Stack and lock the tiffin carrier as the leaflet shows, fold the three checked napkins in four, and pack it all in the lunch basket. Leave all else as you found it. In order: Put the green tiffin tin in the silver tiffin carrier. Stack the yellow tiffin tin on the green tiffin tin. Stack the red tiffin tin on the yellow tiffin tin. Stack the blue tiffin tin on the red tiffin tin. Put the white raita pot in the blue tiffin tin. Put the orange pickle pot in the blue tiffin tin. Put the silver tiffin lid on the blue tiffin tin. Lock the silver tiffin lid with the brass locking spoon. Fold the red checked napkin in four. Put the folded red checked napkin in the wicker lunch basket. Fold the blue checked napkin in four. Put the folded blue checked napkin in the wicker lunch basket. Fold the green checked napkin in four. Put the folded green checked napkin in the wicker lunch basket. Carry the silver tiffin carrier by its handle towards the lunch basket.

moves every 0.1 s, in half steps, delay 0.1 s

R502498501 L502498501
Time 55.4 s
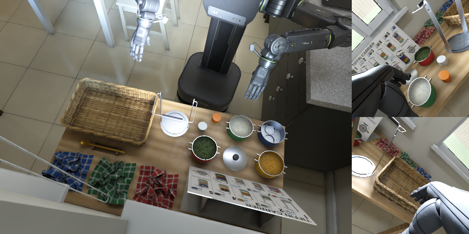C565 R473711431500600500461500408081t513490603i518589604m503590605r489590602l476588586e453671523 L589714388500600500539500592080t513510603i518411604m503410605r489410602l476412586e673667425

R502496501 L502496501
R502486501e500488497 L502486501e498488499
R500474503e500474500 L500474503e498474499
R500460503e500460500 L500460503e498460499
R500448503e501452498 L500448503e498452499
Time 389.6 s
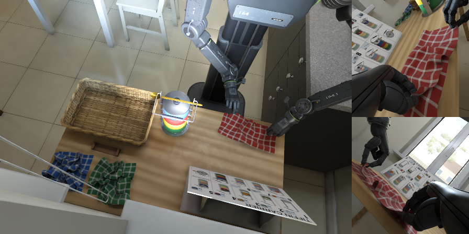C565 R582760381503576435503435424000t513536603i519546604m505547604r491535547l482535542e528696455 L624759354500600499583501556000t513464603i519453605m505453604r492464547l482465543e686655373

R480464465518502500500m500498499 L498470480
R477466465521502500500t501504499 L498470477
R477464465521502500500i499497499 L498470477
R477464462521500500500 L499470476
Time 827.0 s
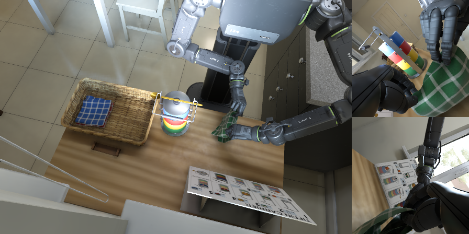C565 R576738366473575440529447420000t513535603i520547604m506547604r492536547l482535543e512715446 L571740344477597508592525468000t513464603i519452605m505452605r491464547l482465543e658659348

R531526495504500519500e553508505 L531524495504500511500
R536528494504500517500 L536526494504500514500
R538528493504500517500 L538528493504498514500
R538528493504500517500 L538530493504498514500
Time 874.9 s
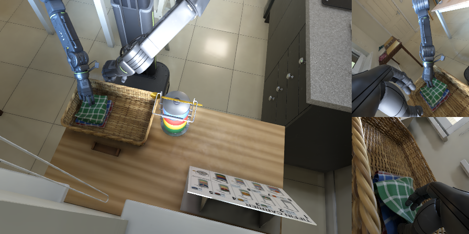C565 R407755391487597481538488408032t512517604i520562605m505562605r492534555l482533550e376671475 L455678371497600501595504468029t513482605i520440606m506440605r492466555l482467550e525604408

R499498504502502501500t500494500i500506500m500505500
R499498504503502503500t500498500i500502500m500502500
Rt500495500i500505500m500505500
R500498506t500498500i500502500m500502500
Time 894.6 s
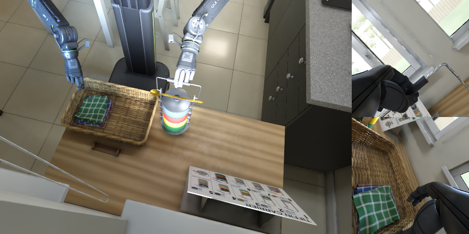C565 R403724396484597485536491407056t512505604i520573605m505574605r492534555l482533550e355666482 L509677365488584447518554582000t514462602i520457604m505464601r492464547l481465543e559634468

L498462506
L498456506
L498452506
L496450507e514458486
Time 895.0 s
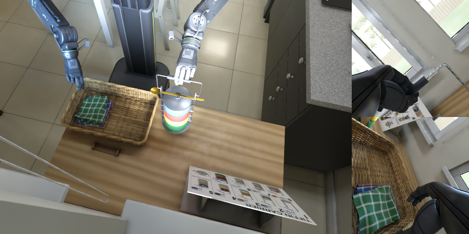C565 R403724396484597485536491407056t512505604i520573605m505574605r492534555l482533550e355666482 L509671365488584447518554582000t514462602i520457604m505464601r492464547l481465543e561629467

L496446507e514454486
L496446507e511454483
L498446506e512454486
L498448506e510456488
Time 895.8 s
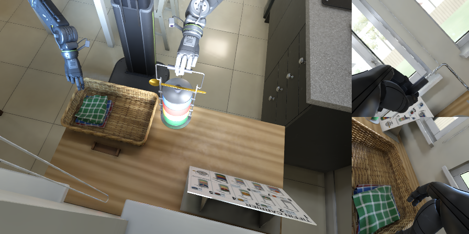C565 R403724396484597485536491407056t512505604i520573605m505574605r492534555l482533550e355666482 L509658365488584447518554582000t514462602i520457604m505464601r492464547l481465543e565618465

L494468508
L491472508t506469479
L489478507
L488482505
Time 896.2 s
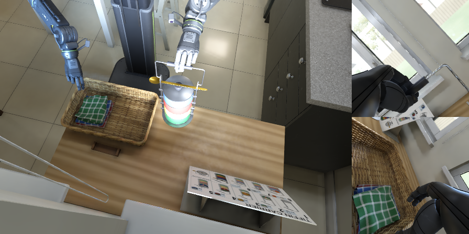C565 R403724396484597485536491407056t512505604i520573605m505574605r492534555l482533550e355666482 L509654365488584447518554582000t514462602i520457604m505464601r492464547l481465543e565615465

L485486506
L479488506
L475488508
L472490508e498486477
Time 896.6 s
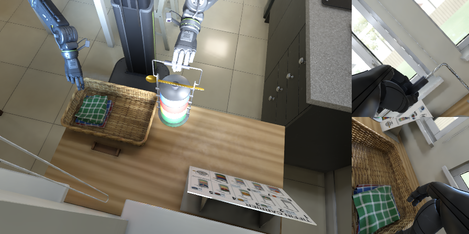C565 R403724396484597485536491407056t512505604i520573605m505574605r492534555l482533550e355666482 L506653365488584447518554582000t514462602i520457604m505464601r492464547l481465543e565614463

L469490508e497490476
L468490507e491508477
L462490507
L459490508
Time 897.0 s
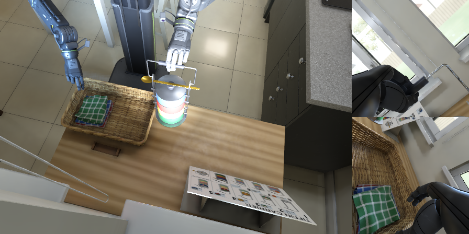C565 R403724396484597485536491407056t512505604i520573605m505574605r492534555l482533550e355666482 L502654365488584447518554582000t514462602i520457604m505464601r492464547l481465543e565613460

L455490509m499507495
L453488510
L450488510
L447488510
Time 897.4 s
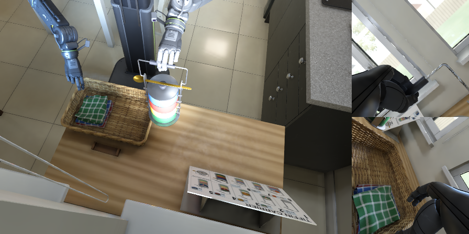C565 R403724396484597485536491407056t512505604i520573605m505574605r492534555l482533550e355666482 L494654366488584447518554582000t514462602i520457604m505464601r492464547l481465543e562621457

L447488510
L447488510
L447488510
L444488510i495520488
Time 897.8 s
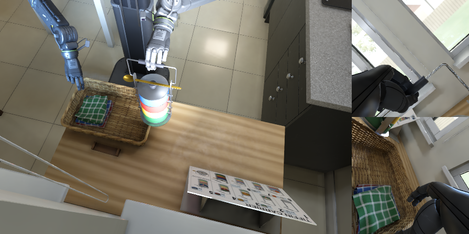C565 R403724396484597485536491407056t512505604i520573605m505574605r492534555l482533550e355666482 L485654366488584447518554582000t514462602i520457604m505464601r492464547l481465543e557631454

L444488510
L444488510
L447488510
L447488510
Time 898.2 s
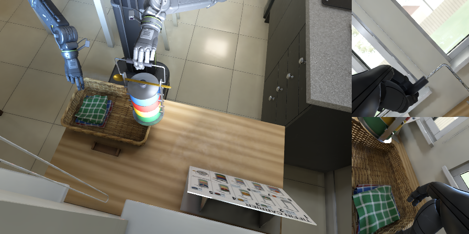C565 R403724396484597485536491407056t512505604i520573605m505574605r492534555l482533550e355666482 L476654366488584447518554582000t514462602i519457604m505464601r492464547l481465543e550640450

L450490510m499507496e459530474
L453490510e461528475
L454490511e463524476
L457488511e463524479
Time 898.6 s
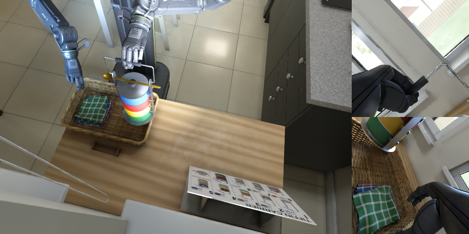C565 R403724396484597485536491407056t512505604i520573605m505574605r492534555l482533550e355666482 L468654367488584447518554582000t514462602i519457604m505464602r492464547l481465543e543646446

L461488509e464520480
L464490509e469518481
L467488508e470516483
L471490510e472514484
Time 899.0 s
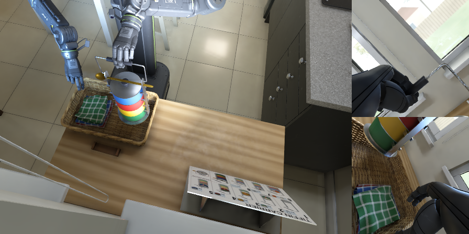C565 R403724396484597485536491407056t512505604i520573605m505574605r492534555l482533550e356666482 L461654367488584447518554582000t514462602i519457604m505464602r492464547l481465543e537650443

L474490509e478510486
L478492508e481508489
L481496507e484508491
L486500507e488508495
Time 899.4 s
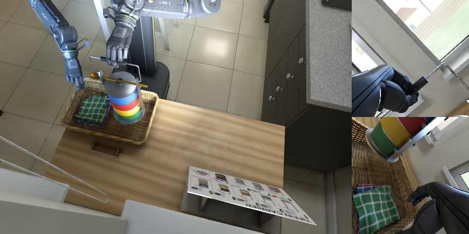C565 R403724396484597485536491407056t512505604i520573605m505574605r492534555l482533550e355666482 L457654367488584447518554582000t514462602i519457604m505464602r492464547l481465543e532653441

L488504508e491506498
L492508506e493506502
L494512508e496506505
L496516507e499506507
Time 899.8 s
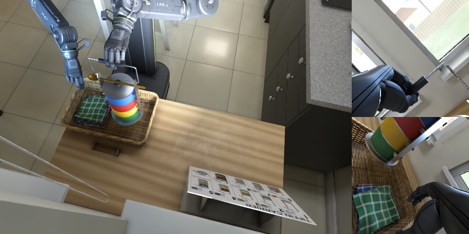C565 R403724396484597485536491407056t512505604i520573605m505574605r492534555l482533550e355666482 L455656367488584447518554582000t514462602i519457604m505464602r492464547l481465543e530654441

L498518509e499506507
L499520507e501506508
L499522507e499508510
L499522507e499506510
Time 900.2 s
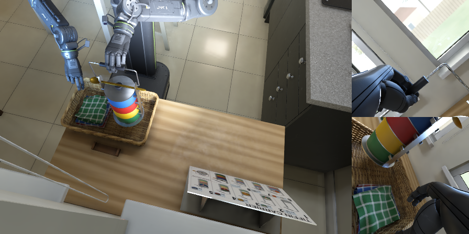C565 R403724396484597485536491407056t512505604i520573605m505574605r492534555l482533550e356666482 L455662368488584447518554582000t514462602i519457604m505464602r492464547l481465543e530656444

L499520507t506469480e499506507
L499518507e499506507
L499518507m499508495e498506506
L499512507e499504504
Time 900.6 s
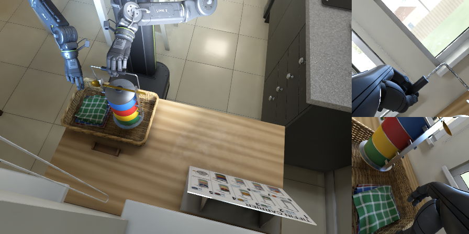C565 R403724396484597485536491407056t512505604i520573605m505574605r492534555l482533550e355666482 L455667368488584447518554582000t514462603i519457604m505464602r492464547l481465543e530657446

L500508506t506469479m499507495e499502502
L500504506e499500502
L499500507e498500499
L499496507e500500497
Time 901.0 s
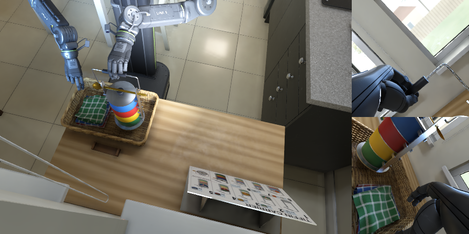C565 R403724396484597485536491407056t512505604i520573605m505574605r492534555l482533550e355666482 L455670368488584447518554582000t514462603i519458604m505464601r492464547l481465543e530658447

Le500500497
hold
Lm499507496
hold
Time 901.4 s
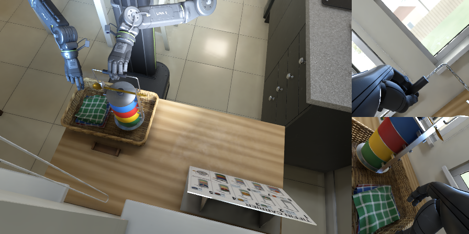C565 R403724396484597485536491407056t512505604i520573605m505574605r492534555l482533550e355666482 L455671368488584447518554582000t514462603i519458604m505464601r492464547l481465543e530658447

hold
Lm499507495
hold
hold
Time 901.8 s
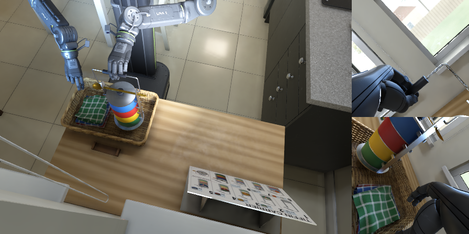C565 R403724396484597485536491407056t512505604i520573605m505574605r492534555l482533550e355666482 L455671368488584447518554582000t514462603i519458604m505464602r492464547l481465543e530658447

L500490506
hold
hold
L500492506
L499496507
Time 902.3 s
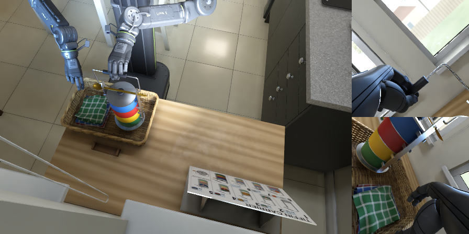C565 R403724396484597485536491407056t512505604i520573605m505574605r492534555l482533550e355666482 L455671368488584447518554582000t514462603i519458604m505464601r492464547l481465543e530658447

L499502507
L499508507
L499510507
L499510507
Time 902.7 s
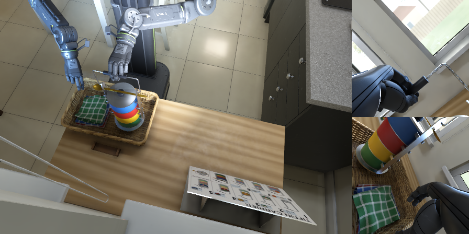C565 R403724396484597485536491407056t512505604i520573605m505574605r492534555l482533550e355666482 L455673368488584447518554582000t514462603i519458604m505464601r492464547l481465543e530659448

L499510507
L499510507
L500508506
L500506506
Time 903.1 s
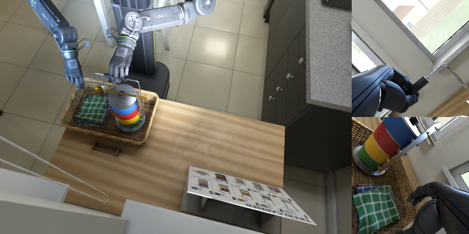C565 R403724396484597485536491407056t512505604i520573605m505574605r492534555l482533550e355666482 L455677368488584447518554582000t514462603i519458604m505464601r492464547l481465543e529660450

L500502506
L499500507t506469480
L499496507
L499496507
